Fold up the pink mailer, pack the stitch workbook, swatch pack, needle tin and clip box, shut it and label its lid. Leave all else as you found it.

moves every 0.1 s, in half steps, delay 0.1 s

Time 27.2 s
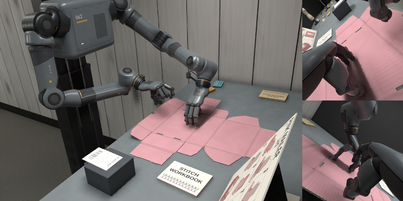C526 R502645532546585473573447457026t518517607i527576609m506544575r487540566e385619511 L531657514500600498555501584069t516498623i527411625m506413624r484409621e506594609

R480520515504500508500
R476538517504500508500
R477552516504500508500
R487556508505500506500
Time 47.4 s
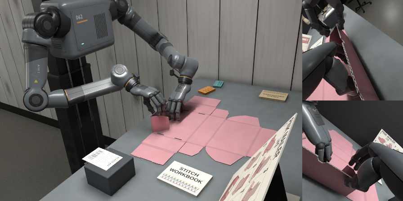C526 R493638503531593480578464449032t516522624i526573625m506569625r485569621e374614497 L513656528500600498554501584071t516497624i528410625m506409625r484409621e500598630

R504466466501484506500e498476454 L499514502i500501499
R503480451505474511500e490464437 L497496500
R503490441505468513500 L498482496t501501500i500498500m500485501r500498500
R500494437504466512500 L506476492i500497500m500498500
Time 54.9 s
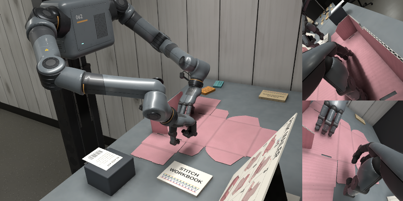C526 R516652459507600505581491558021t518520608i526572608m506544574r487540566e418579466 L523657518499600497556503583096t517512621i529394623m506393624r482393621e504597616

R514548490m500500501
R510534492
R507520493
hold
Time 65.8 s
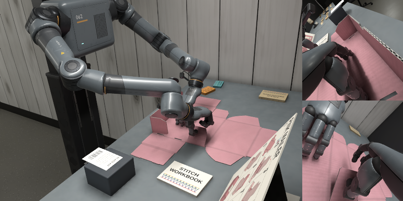C526 R533649478522597514580474554027t518516608i527576609m506544575r487540567e423582471 L523657518499600497556503583096t517511622i529394623m506393624r482393621e504597616

R458444441 Lt500497500m500496502
R449456447499494504500
R438478452495486507500
R431500456494478508500 Lt500496501
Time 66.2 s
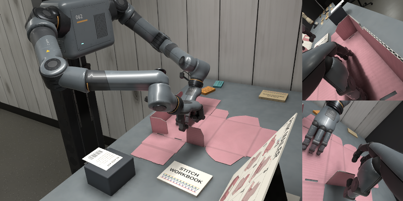C526 R520638468519597513577477559027t517516608i527576609m506544575r487540567e411578463 L523657518499600497556503583096t517511621i529394623m506392625r482393621e504597616

R421520456493472510500
R417530459492468511500e467488484
R414534462492468511500e469486485
R420536464492472511500
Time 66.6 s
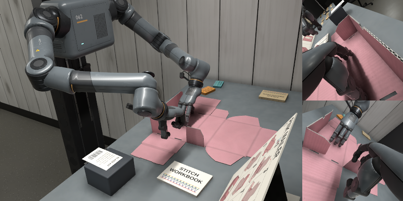C526 R501642460510599510564486576027t517516608i527576609m506544575r487540567e403575459 L523657518498600497556504583096t517511621i529394623m506393625r482393621e504597616

R433542470494478508500
R447548475495486507500
R459554478499494504500
R468556483
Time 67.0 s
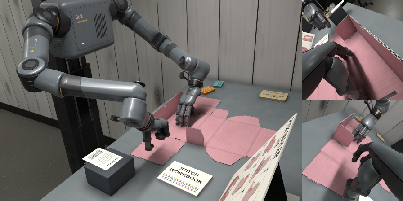C526 R487651455506600507555491583027t517516608i527576609m506544575r487540567e398577459 L523657518499600497556504583096t517511622i529394623m506393625r482393621e504597616

R473556486
R476548488
R485536490
R494524491
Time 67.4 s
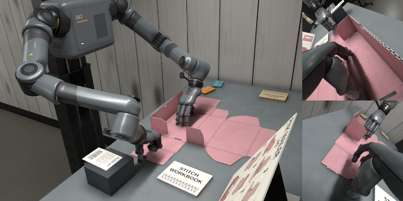C526 R482659454505600507555491583027t517516608i527576609m506544575r487540567e396580460 L523657518499600497556504583096t517511622i529394623m506393625r482393621e504597616

hold
R503508495
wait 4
R503508495 Lm500496501
R503512495
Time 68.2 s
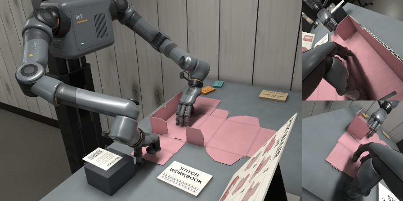C526 R481661454505600507555491583027t517516608i527576609m506544575r487540567e395581460 L523657518499600497556503583096t517511622i529394623m506393625r482393621e504597616

R506516495
R506518495 Lt501497501
R503518495
R503506495
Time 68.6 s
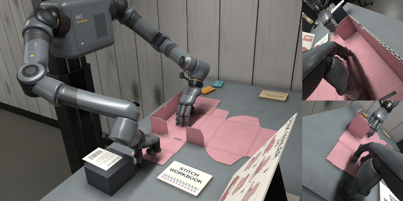C526 R481662453505600507555491583027t518517607i527576609m506544575r487540567e396581461 L523657518499600497556503583096t517511622i529394623m506393625r482393621e504597616

hold
Lm500496500
hold
hold
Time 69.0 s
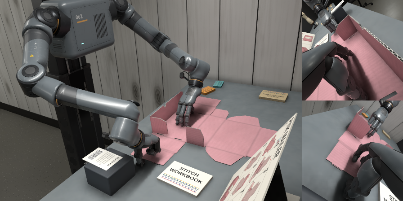C526 R481662453505600507555491583027t517516608i527576609m506544575r487540567e396581461 L523657518499600497556503583096t517511622i529394623m506393624r482393621e504597616

hold
hold
R505506496
R506506499 Lt500497500m500496502
R509506501
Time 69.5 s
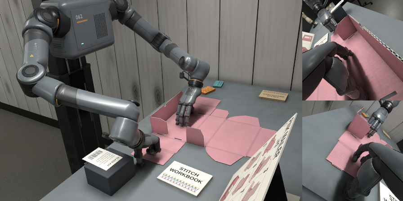C526 R481662454505600507555491583027t517516608i527576609m506544575r487540567e396581461 L523657518499600497556503583096t517511622i529394623m506393624r482393621e504597616

R509506504
R511506505 Lt500496501
R511506505 Lm500497502
R511506505
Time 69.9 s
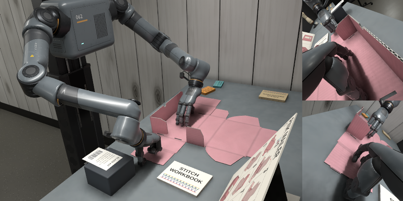C526 R482662455505600507555491583027t517516608i527576609m506544575r487540567e396581461 L523657518499600497556503583096t517511621i529394623m506392624r482393621e504597616

R509506504
R503506495t500500499
hold
R505506493t501501499 Lt501496501
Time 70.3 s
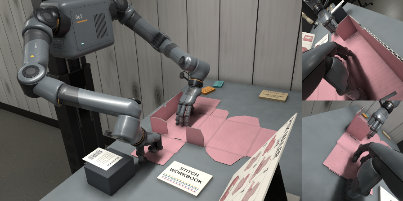C526 R482662456505600507555491583027t517516607i527576609m506544575r487540567e396582461 L523657518499600497556504583096t517511622i529394623m506393625r482393621e504597616

Lm500496501
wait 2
R507506497
R509504501t499500500 Lt500497501
R507496500507500497500
R506486499513500492500t499501500
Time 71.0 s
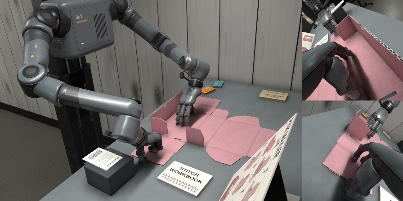C526 R483661456505600508555491583028t518515608i527576609m506544575r487540567e396582461 L523657518499600497556504583096t517511622i529394623m506393625r482393621e504597616

R507480497521500488500
R508476499522498486500
R509474501522498486500t500502499 Lt500497500
R509474504521500488500t500503499
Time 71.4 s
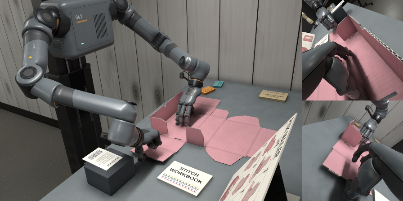C526 R483654457516596523553472580028t517515608i527576609m506544575r487540567e395583461 L523657518498600497556504583096t517511622i529394623m506393625r482393621e504597616

R513474509517500490500
R517472514512498494500t500503499 Lt500496501m500495500
R519474518506498499500
R522478521500500503500t500503499
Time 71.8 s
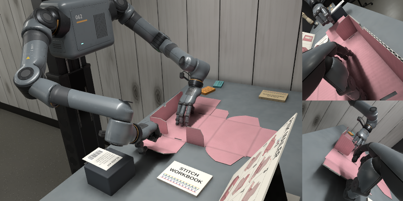C526 R485647460520593530551464578028t517516608i527576609m506544575r487540567e393582461 L523657518499600497556503583096t517512621i529394623m506393624r482393621e504597616

R524482524498500503500t500503499 Lm500495501
R526484526495500504500e499486492
R526490526494500505500
R524494522494500505500
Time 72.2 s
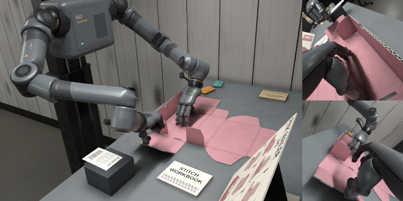C526 R489643466517595526552469579025t517518607i527576609m506544575r487540567e393580460 L523657518499600497556503583096t517511622i529394623m506393624r482393621e504597616

R515496510t500499501
Rt500498501
Lm500496502
hold
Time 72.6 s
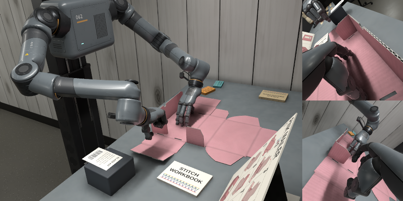C526 R490642468516596524553471580026t517517608i527576609m506544575r487540567e393579459 L523657518499600497556503583096t517511622i529394623m506392624r482393621e504597616

R506506495
hold
hold
Lt501497501
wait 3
Lt500497500
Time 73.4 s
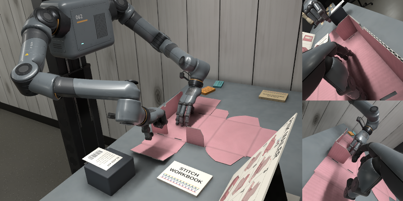C526 R490642468517596524553471580027t517517608i527576609m506544575r487540567e393579459 L523657518499600497556504583096t517511622i529394623m506393625r482393621e504597616

hold
hold
R502506490
R497506483
R490510473
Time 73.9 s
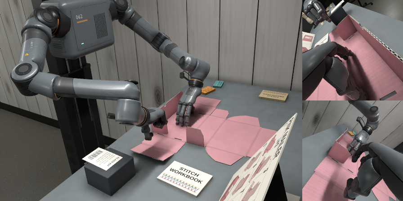C526 R490642467517596524553471580027t517517608i527576609m506544575r487540567e393579459 L523657518499600497556503583096t517511621i529394623m506392625r482393621e504597616

R483520461
R479538453503500500500
R477556452
R485564462506500499500 Lm500497501
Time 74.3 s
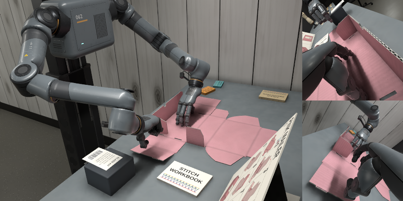C526 R484648458517595525553470579027t517517608i527576609m506544575r487540567e393581460 L523657518499600497556503583096t517511621i529394623m506392625r482393621e504597616

R494564477507500497500
R510546502509500494500
R524524524512500494500e521514512
R536502542513498495500e516508509 Lm500497501
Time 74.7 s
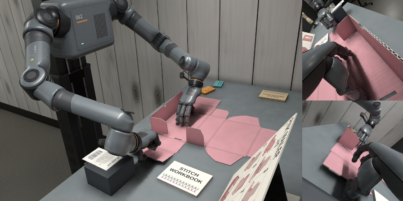C526 R483657457521593530552463577031t517513609i527576609m506544575r487540567e397585464 L523657518499600497556503583096t517511621i529394623m506394625r482393621e504597616

R548486561512496494500e510508507
R554468570507496497500t501507498 L503542507m500493500
R549456566499498502500t501508497 L502542511
R548452568495496504500t501510497 L499542509m500489500
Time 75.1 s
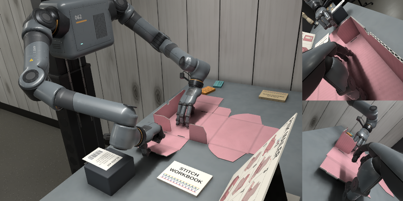C526 R488651464522592532552461576033t517511609i527576609m506544575r487540567e397585463 L524657517499600497556503583096t517510621i529394623m506400624r482393621e504597616

R545460568495496507500t501510497 Lt501498501m500486500
R544472565494498508500t500507498 L495542504m500485500
R540476558491500509500 L495542504m500485500
R533474550490502508500e514478490 L493544503m500485499
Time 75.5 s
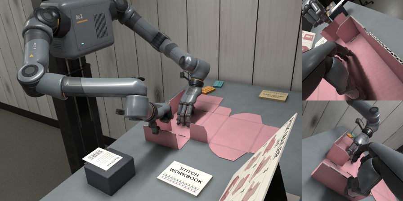C526 R497641477516595526552470580023t518520606i527576609m506544575r487540567e397581461 L524657518499600497555503584095t517507622i529394623m506397624r482393621e504597617

R532476545488502506500t500497501 L493542500m500485499
R531486539491502506500t500496502 L491542499t502502500m500484499
R529494532494500505500t500496502 L491542499512502501500m500483499
R519498518 Lt503500500
